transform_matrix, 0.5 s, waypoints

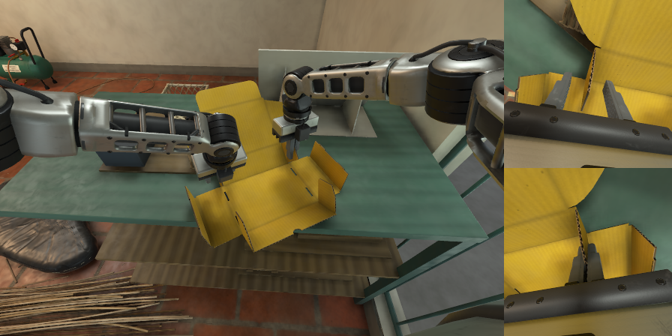R 540 -224 872, -9 -2 -100, 22 -98 0, 2. L 495 -8 884, 37 8 -93, 22 -98 0, 50. Base. Head -12 49. Camera 116 -16 1329, 65 -14 -75, -21 -98 0
right matrix: 0.972 0.216 -0.093 0.540 0.215 -0.976 -0.016 -0.224 -0.094 -0.004 -0.996 0.872; gripper: 0.002
left matrix: 0.905 0.215 0.368 0.495 0.200 -0.977 0.080 -0.008 0.376 0.001 -0.927 0.884; gripper: 0.050
base: 0.000 0.000 0.000
head: -0.208 0.849

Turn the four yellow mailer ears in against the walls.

right matrix: 0.972 0.215 -0.092 0.540 0.215 -0.977 -0.017 -0.224 -0.093 -0.003 -0.996 0.871; gripper: 0.000
left matrix: 0.898 0.215 0.385 0.484 0.197 -0.977 0.085 -0.009 0.394 0.000 -0.919 0.929
